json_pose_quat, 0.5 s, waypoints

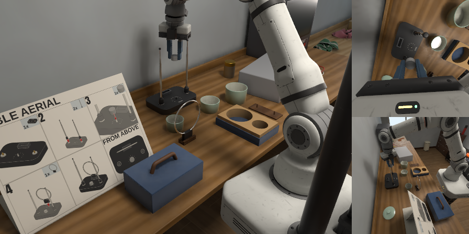R 673 0 220, 1 0 -100, -79 -61 -1, 27. Camera -292 651 652, 71 -48 -52, -56 -83 0
{"arm": {"position": [0.673, 0.000, 0.220], "rotation": [0.002, -0.896, 0.443, -0.002], "gripper": 0.027}}

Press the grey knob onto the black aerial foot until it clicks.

{"arm": {"position": [0.670, -0.007, 0.086], "rotation": [0.001, -0.918, 0.397, -0.005], "gripper": 0.000}}
